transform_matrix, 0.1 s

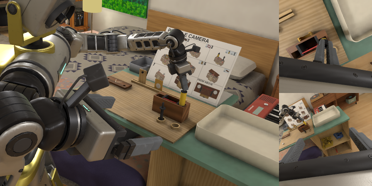R 291 -366 410, 68 66 -33, 65 -74 -15, 110. L 530 325 165, 34 8 -94, 21 -98 -1, 7. Base. Camera 271 -811 684, 6 89 -44, 100 -3 9
right matrix: 0.347 0.651 0.675 0.291 0.118 -0.744 0.657 -0.366 0.931 -0.148 -0.335 0.410; gripper: 0.110
left matrix: 0.916 0.207 0.344 0.530 0.192 -0.978 0.078 0.325 0.352 -0.006 -0.936 0.165; gripper: 0.007
base: 0.000 0.000 0.000

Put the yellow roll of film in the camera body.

left matrix: 0.916 0.208 0.344 0.530 0.192 -0.978 0.079 0.325 0.353 -0.006 -0.936 0.162; gripper: 0.000
